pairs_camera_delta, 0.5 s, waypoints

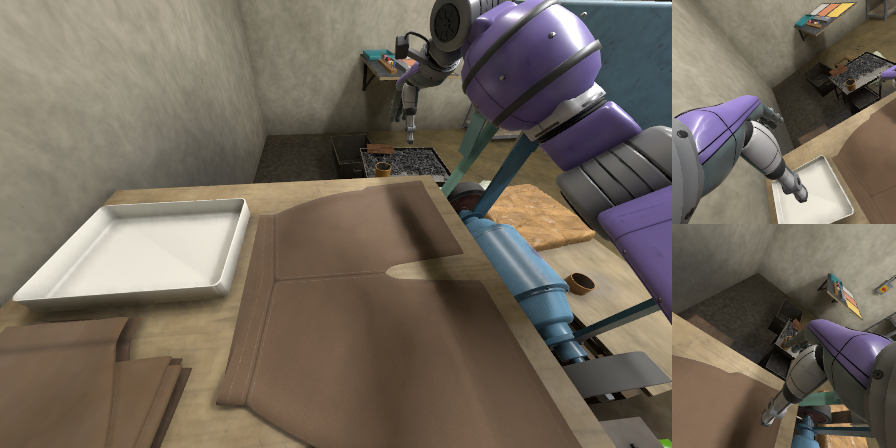R 149 -222 512, 0 70 72, -10 -71 69, 96, tips 15 -12 123, 21 106 124, 4 106 125, -13 107 122. L -203 -308 108, 0 70 71, 11 71 -70, 96, tips 15 12 123, 21 -106 124, 4 -106 125, -13 -107 122. Base. Head -6 46. Camera 412, 0 -70 -71

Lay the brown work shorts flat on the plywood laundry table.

R: position x=+0 y=-1 z=+0 grip=-5 thumb thumb_x=+0 thumb_y=+8 thumb_z=+1 index index_x=+0 index_y=-8 index_z=+1 middle middle_x=+0 middle_y=-9 middle_z=+0 ring ring_x=+0 ring_y=-9 ring_z=+0 | L: position x=+2 y=+7 z=+16 grip=-6 thumb thumb_x=+0 thumb_y=-8 thumb_z=+1 index index_x=+0 index_y=+8 index_z=+1 middle middle_x=+0 middle_y=+9 middle_z=+0 ring ring_x=+0 ring_y=+9 ring_z=+0 | base forward=-1 left=+0 turn_left=+0.0 | head pan=+0.3 tilt=+0.2
